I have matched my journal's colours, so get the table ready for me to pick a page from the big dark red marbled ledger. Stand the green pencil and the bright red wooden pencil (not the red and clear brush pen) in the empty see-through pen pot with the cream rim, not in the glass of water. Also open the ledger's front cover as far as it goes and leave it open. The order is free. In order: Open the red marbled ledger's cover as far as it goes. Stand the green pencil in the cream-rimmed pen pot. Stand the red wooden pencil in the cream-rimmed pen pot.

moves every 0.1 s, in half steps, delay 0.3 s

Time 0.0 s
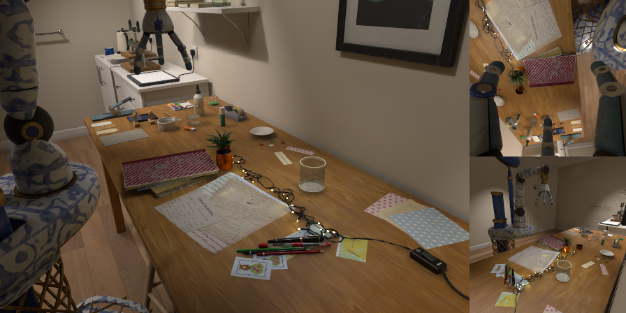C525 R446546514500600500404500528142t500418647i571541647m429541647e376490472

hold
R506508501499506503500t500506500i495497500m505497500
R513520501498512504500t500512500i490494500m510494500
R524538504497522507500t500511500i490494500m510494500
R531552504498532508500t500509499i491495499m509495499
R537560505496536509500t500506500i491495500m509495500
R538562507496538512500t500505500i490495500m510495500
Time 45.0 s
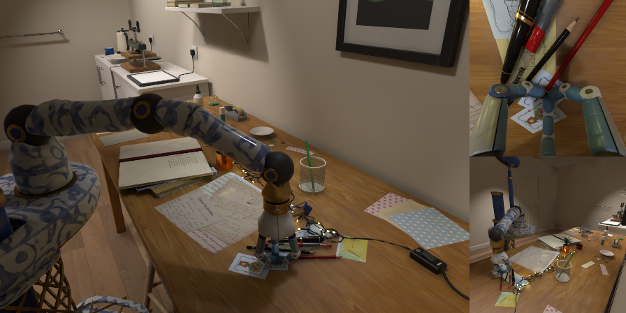C525 R521650423500600500500500400004t500486632i506505632m493505633e448564452

R498464501
R500462500
R500472500
R500486500
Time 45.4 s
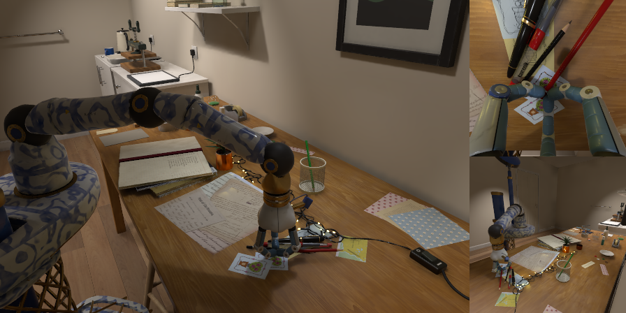C525 R520644423500600500500500400004t500486632i506505632m493505633e448560452

hold
hold
hold
R502474503498496501500
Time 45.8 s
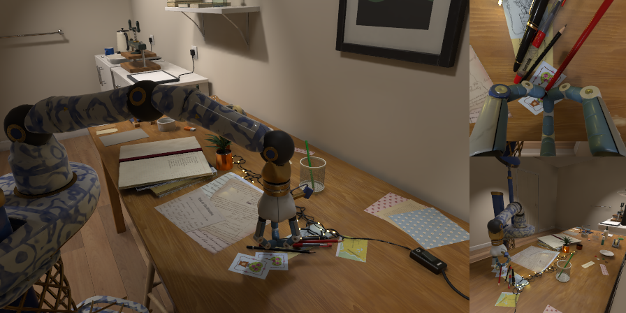C525 R520638423500600500500500400004t500486632i506505632m493505633e447556453

R505448511493490500500
R514436529481476500500
R524436544471462502500
R529438553463456502500
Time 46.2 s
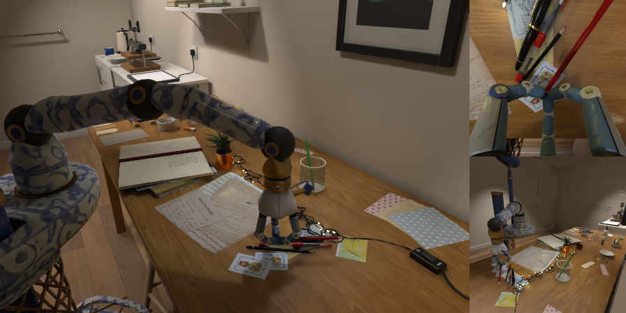C525 R521635423500600499502499400004t500486632i506505632m493505633e447556453

R526442552462456500500
R526442552462456500500
R527444554463456502500
R527444554463454502500
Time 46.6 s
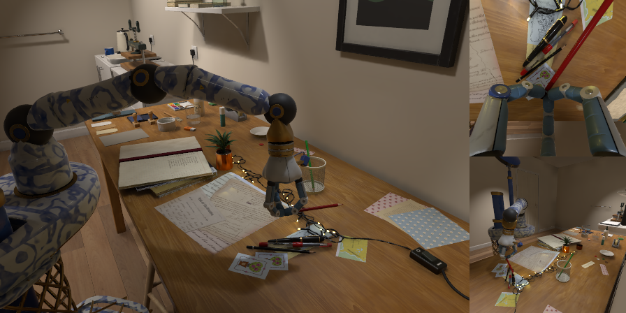C525 R526621432503597477529477407004t500486632i506505632m493505633e447549465

R526444552463454502500
R526444552462456500500
R526448552464456499500
R526450552465456501500
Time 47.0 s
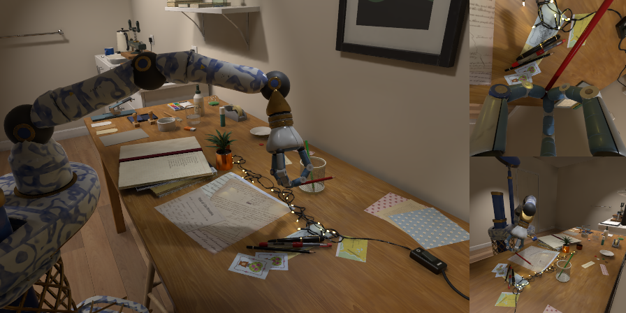C525 R532609443514588455558456431004t500486632i506505632m493505633e444544480

R526452552463456502500
R526456552462454500500
R526458552464454499500
R526462552464456499500
